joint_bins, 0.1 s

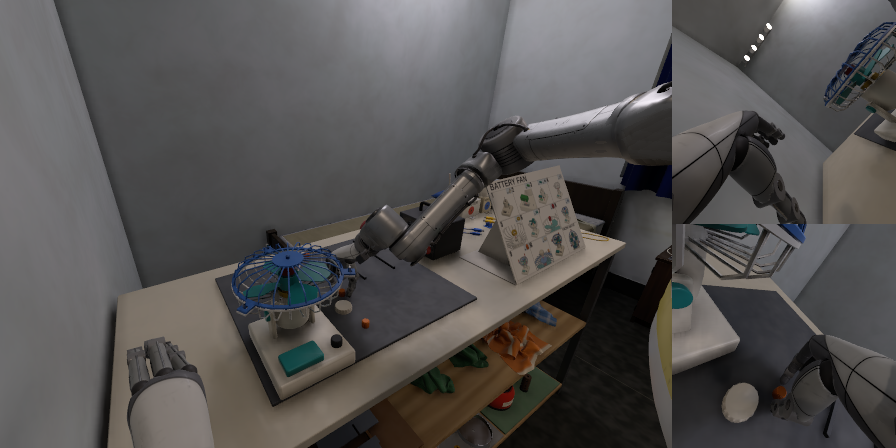R joints 62 55 -99 105 19 -49 96, 644 -206 28, 0 0 -100, 100 8 0, 14, tips 15 29 134, 16 72 136, 7 47 80, -11 43 72. L joints -15 18 -15 125 -13 -17 14, 544 256 157, 81 -3 -59, -56 29 -78, 104, tips 9 10 133, 25 -112 135, 7 -113 135, -11 -113 131. Torso joints 762. Base. Camera 210 315 507, 60 -69 -39, -76 -65 -1

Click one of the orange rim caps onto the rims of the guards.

128 128 128 128 128 128 128 14 128 128 128 129 127 128 128 128 128 128 128 128 128 128 128 128 128 128 128 255 128 128 128 128 128 128 128 128 128 128 128 128 128 128 128 128
